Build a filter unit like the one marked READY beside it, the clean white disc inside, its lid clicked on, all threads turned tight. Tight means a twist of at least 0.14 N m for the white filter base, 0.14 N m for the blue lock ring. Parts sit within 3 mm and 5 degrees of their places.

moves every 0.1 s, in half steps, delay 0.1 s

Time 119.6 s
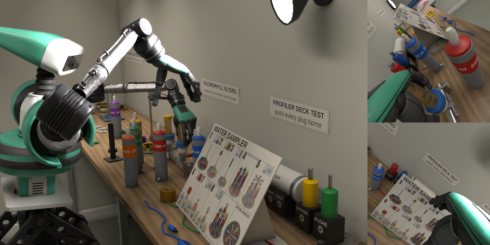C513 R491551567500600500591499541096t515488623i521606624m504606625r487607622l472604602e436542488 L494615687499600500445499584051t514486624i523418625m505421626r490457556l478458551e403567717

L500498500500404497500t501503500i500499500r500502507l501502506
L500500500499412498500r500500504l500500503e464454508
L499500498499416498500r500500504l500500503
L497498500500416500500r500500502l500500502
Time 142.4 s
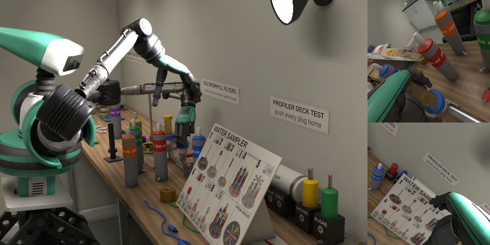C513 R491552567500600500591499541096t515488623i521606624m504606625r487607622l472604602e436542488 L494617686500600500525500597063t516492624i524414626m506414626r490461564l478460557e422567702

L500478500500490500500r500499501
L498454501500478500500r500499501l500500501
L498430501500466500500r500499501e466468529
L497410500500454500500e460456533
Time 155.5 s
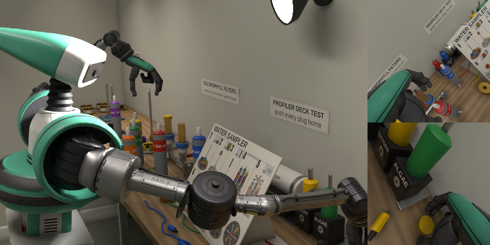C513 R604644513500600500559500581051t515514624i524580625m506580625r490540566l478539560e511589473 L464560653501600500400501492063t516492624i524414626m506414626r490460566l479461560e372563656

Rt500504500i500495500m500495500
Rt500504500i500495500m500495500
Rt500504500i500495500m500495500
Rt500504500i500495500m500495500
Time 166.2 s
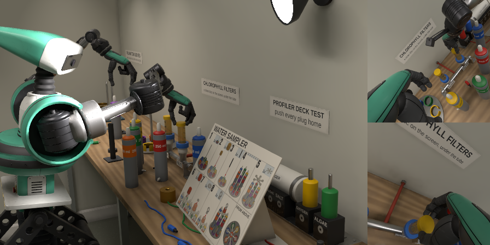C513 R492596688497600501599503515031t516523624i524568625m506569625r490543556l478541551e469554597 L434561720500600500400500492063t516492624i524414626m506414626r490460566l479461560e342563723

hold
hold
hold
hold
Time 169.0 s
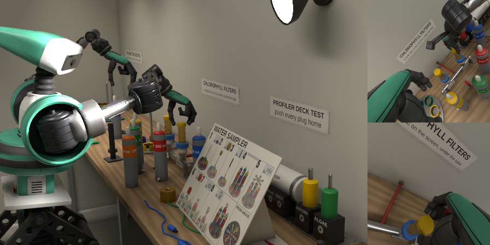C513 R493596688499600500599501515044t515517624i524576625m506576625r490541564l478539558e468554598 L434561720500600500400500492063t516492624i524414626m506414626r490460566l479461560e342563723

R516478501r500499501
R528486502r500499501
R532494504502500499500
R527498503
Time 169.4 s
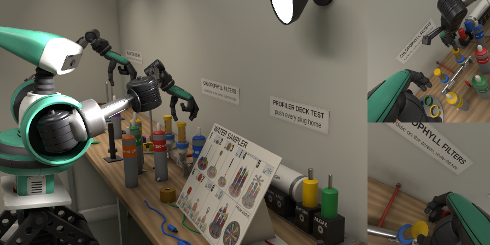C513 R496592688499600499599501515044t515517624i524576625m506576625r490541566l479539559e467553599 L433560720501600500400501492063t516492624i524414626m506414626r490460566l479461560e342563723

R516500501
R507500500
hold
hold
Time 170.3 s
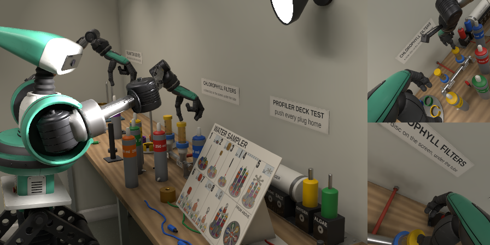C513 R500593689500600500599500515044t515517624i524576625m506576625r490540566l479539559e467554599 L434561720501600500400501492063t516492624i524414626m506414626r490460566l479461560e342563723

R500520500
R500528500
R502534499t499500500
R503542500t499499501
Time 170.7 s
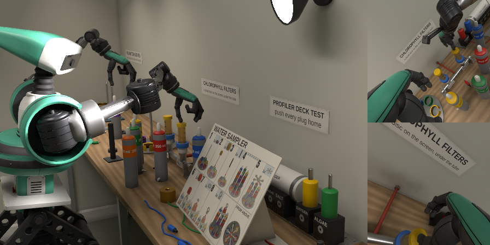C513 R499594689499600501599501515043t516518624i524576625m506576625r490540566l479539559e467555599 L433560720501600500400501492063t516492624i524414626m506414626r490460566l479461560e342563723

R504546502
R504548502t498498502
Rt498497502
Rt497496502
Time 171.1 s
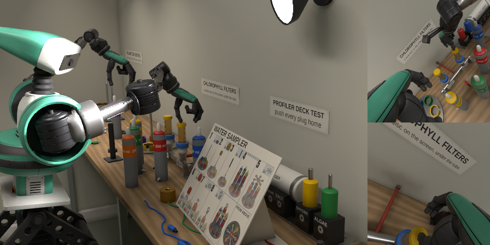C513 R499594688498600502599502515041t516520623i524576625m506576625r490540566l479539559e468555599 L432560719501600500400501492063t516492624i524414626m506414626r490460566l479461560e342563723

R507532503t497495502
R507514503t497494502
R505498504
R501484502t497495501
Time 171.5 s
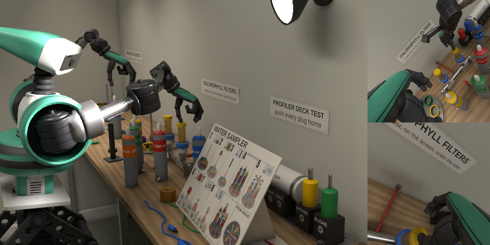C513 R499594688497600501599503515042t516519624i524576625m506576625r490540566l479539559e467555599 L433561720501600500400501492063t516492624i524414626m506414626r490460566l479461560e342563723

R499482498
Rt500501500
Rt501503499
Rt502503499
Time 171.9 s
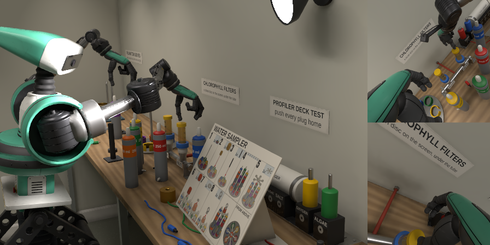C513 R500592689499600500599501515047t513514625i524576625m506576625r490540566l479539559e467554599 L433560720501600500400501492063t516492624i524414626m506414626r490460566l479461560e342563723

hold
hold
R500492500
R496482498
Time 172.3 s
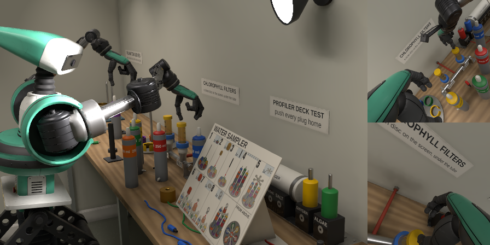C513 R500592689500600500599500515044t515517624i524576625m506576625r490540566l479539559e467554599 L434561720500600500400500492063t516492624i524414626m506414626r490460566l479461560e342563723

R487466495
R477454492
R458448483e502464482 Le500502500
R441450476e502452472
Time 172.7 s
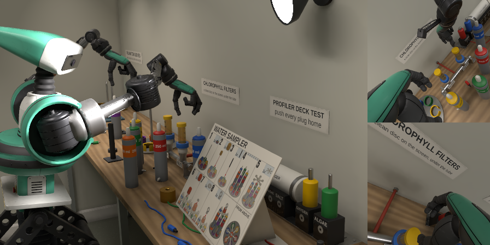C513 R497585688500600500599500515044t515517624i524576625m506576625r490540566l479539559e467551599 L434560720501600500400501492063t516492624i524414626m506414626r490460566l479461560e342563723

R426460469e502452469
R419472465e500450468
R419482465e498456472
R425488467498500501500e495464476
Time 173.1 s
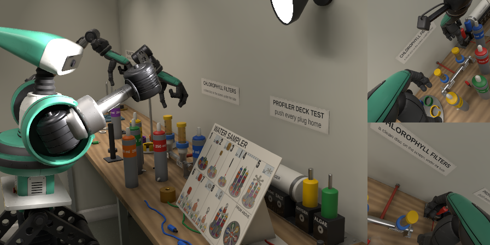C513 R483576681501600501599499516044t515517624i524576625m506576625r490540566l479539559e467541592 L434560720501600500400501492063t516492624i524414626m506414626r490460566l479461560e342563723

R444496476e491468484
R465498485
R484500494
hold
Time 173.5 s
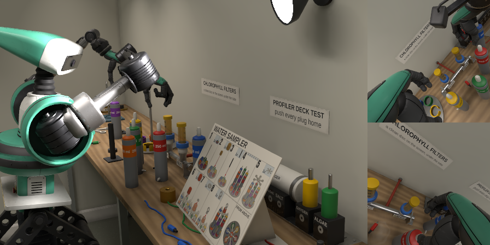C513 R471575676501600500599499516044t515517624i524576625m506576625r490540566l479539559e466534588 L433560720501600500400501492063t516492624i524414626m506414626r490460566l479461560e342564723

hold
hold
R499500498
hold
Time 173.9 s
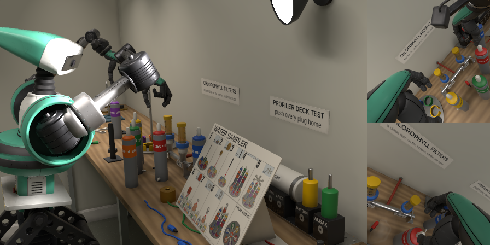C513 R470575676500600500599500516044t515517624i524576625m506576625r490540566l479539559e466534589 L434560720501600500400501492063t516492624i524414626m506414626r490460566l479461560e342564723

hold
hold
hold
hold
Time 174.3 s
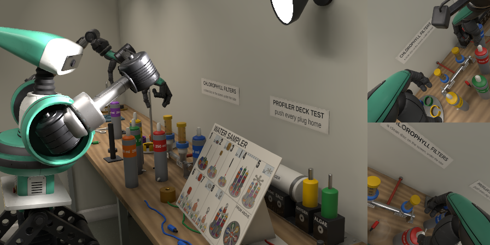C513 R470575676500600500599500516044t515517624i524576625m506576625r490540566l479539559e466534588 L434560720501600500400501492063t516492624i524414626m506414626r490460566l479461560e342564723

hold
hold
hold
hold
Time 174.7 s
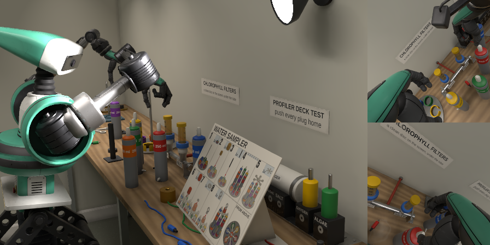C513 R470575676500600500599500516044t515517624i524576625m506576625r490540566l479539559e466534588 L434560720501600500400501492063t516492624i524414626m506414626r490460566l479461560e342564723

done
